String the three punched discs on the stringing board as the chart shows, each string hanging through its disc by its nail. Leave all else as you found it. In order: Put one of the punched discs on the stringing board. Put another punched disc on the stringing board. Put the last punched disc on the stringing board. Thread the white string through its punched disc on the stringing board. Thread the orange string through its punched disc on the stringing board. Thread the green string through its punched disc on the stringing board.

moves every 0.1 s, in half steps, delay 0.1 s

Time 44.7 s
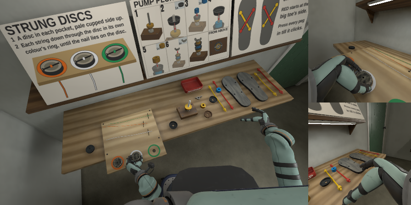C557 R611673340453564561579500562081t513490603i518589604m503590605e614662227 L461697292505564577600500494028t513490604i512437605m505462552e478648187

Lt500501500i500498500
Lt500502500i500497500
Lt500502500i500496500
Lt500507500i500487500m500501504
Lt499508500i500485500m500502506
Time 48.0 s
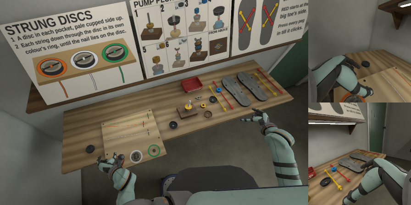C557 R611673340453564560579500562061t513490603i513588604m505537563e614662227 L425687291481564575597499525042t513498604i513424606m505463562e471651193

L411502504500476500500e476518544
L421508511500478500500e476518546
L442512515499484501500e487518547
L467514518e505518540
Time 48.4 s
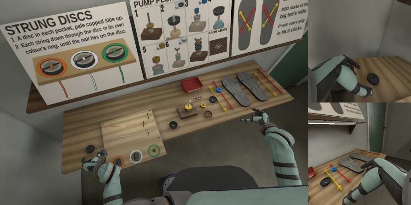C557 R611673340453564560579500562061t513490603i513588604m505537563e614662227 L404688292469564570591499541042t513498604i513424606m505463562e465654202

L487510515e512516530
L496504510500498500500
L499502504
hold
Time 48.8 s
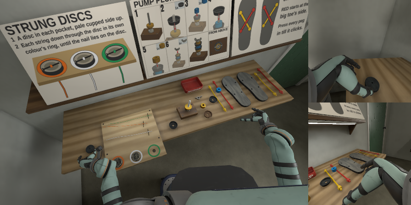C557 R611673340453564560579500562061t513490603i513588604m505537563e614662227 L399691295466564569590500544042t513498604i513424606m505463562e466657208

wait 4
L501496499
hold
hold
hold
L494512514
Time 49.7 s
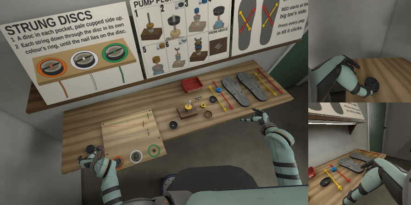C557 R611673340453564561579500562061t513490603i513588604m505537563e614662227 L399691295466564569589500545042t513498604i513424606m505463562e466657208

L488528528
L486532534
L487532532
L493524521
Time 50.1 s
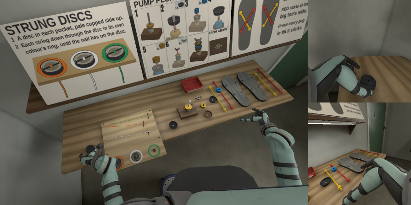C557 R611673340453564560579500562061t513490603i513588604m505537563e614662227 L397696300466564569590500545042t513498604i513424606m505463562e464659214

L496516510
L499508504
L501504501
hold
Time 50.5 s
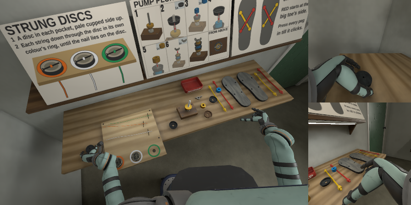C557 R611673340453564560579500562061t513490603i513588604m505537563e614662227 L395701303466564569590500545042t513498604i513424606m505463562e463660218

L500498500
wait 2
Lt500497500i500502500
Lt500495500i500504500
Lt500495500i500504500
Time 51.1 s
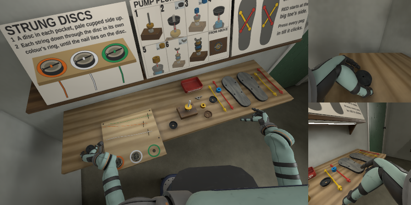C557 R611673340453564560579500562061t513490603i513588604m505537563e614662227 L395701303466564569590500545040t513497604i513425606m505463562e463660219

Lt500496500i500504500
Lt500496500i500504500
Li500504500
Lt500496500i500504500
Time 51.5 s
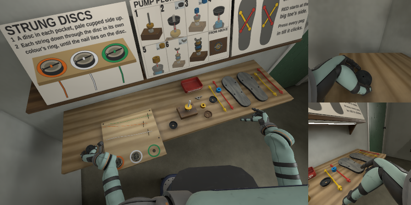C557 R611673340453564560579500562061t513490603i513588604m505537563e614662227 L395701303466564569590500545032t513491604i513430606m505463562e463660219

Lt500496500i500504500
Lt500496500i500505500
Lt500501500i500502500
Lt500497500i500504500
Lt500492499i500508499m500500498
Lt501488499i501510499m500500497
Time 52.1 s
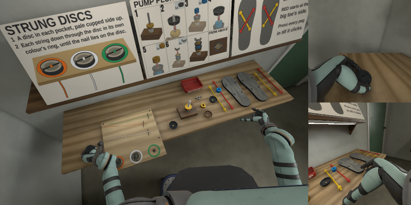C557 R611673340453564560579500562061t513490603i513588604m505537563e614662227 L395701303466564569589500545027t513488604i513435606m505463561e463660219

hold
Lt501487498i501512498m500500497
hold
Lm500500497
L501492499
L501466499e492494491
L504438501499502499500t500488499m500500498e490492487
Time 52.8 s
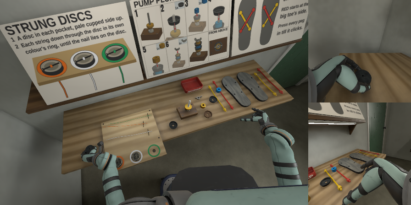C557 R611673340453564560579500562061t513490603i513588604m505537563e614662227 L395701303466564569590500545026t513487604i513435606m505463557e463660219

L521430516499506487500e493496496
L542434531499510476500e494502511
L562454546497516463500t501488498m500499498e497506528
L577478556496520453500e502510545
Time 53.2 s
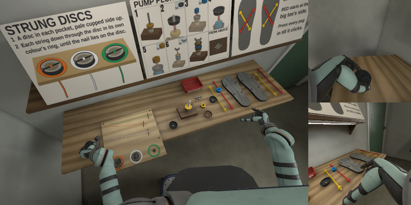C557 R611673340453564561579500562061t513490603i513588604m505537563e614662227 L402687308479568570591488540026t512487605i513435605m505463555e462659220

L583486561495520449500e504510558
L583488561495522449500
L583488561495522449500
L583488561495520449500
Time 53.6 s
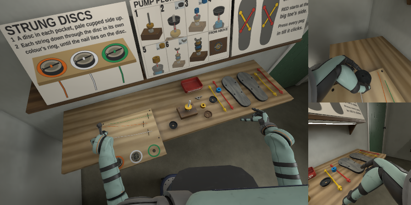C557 R611673340453564561579500562061t513490603i513588604m505537563e614662227 L419685320511572569587459528026t512487604i513435605m505462553e462661230

L584488560496520448500e509500578
R497496500501498501500t500502501i500497501 L586490559495522446500e502494574
R475490500506494506500t500508501i500492501e521496496 L587486554495520446500e494488565
R449482497510488513500i500492501e541490493 L589482547496516445500e493488552
